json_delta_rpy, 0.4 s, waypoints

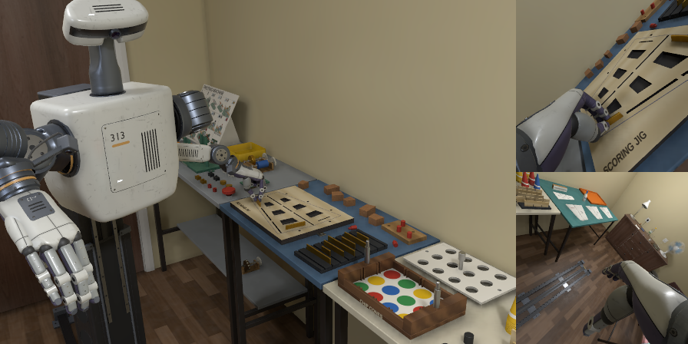R 444 -368 369, 0 0 -100, 100 0 0, 96, tips 15 -12 123, 21 106 124, 4 106 125, -13 107 122, -28 104 102. L -58 615 39, 4 14 -99, -55 -83 -14, 0, tips 16 -41 123, 24 -52 126, 6 -53 125, -10 -43 56, -22 -42 51. Base. Camera 1075 -665 751, -62 71 -34, 76 65 -5

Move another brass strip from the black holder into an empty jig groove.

{"right": {"position": {"x": 0.1, "y": 0.1, "z": 0.1}}, "left": {"position": {"x": -0.8, "y": 0.4, "z": -5.9}, "rotation": {"roll": -1.4, "pitch": -2.2, "yaw": 0.0}, "thumb": {"thumb_x": 7.8, "thumb_y": -45.2, "thumb_z": -32.0}, "index": {"index_x": -8.6, "index_y": 28.7, "index_z": -17.0}, "middle": {"middle_x": -2.8, "middle_y": 24.7, "middle_z": -17.0}, "ring": {"ring_x": -0.1, "ring_y": -0.2, "ring_z": -0.4}, "little": {"little_x": 0.6, "little_y": 0.8, "little_z": 0.9}}}
